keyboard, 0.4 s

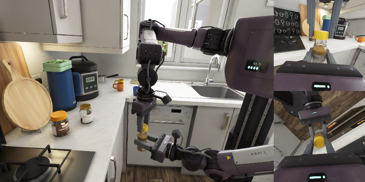R 40 329 492, 0 100 0, -55 0 -83, 38. L 31 395 498, -88 0 48, 48 0 88, 42. Camera 477, 2 34 94, 100 -4 0

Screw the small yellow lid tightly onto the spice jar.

R> r4 w1 x10 L> x10
